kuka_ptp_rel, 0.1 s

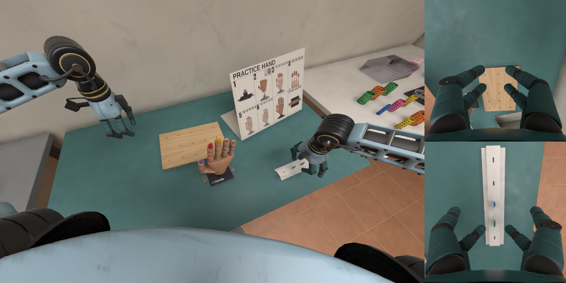R joints 105 72 -123 125 -109 78 29, 398 -321 66, 10 -20 -97, -89 -46 0, 112, tips 19 -66 131, 19 66 131, -19 26 131, -19 -26 131. L joints 117 80 -109 121 -82 94 59, 389 322 199, 0 0 -100, 95 31 0, 33, tips 19 24 131, 19 -25 131, -19 -24 131, -19 24 131. Torso joints 659. Base. Camera 123 7 566, 55 6 -83, 10 -99 0

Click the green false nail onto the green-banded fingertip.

R: PTP_REL {A1 -0.08, A2 -0.03, A3 -0.03, A4 -0.04, A5 -0.07, A6 -0.08, A7 0.02}
L: GRIP(32.6)
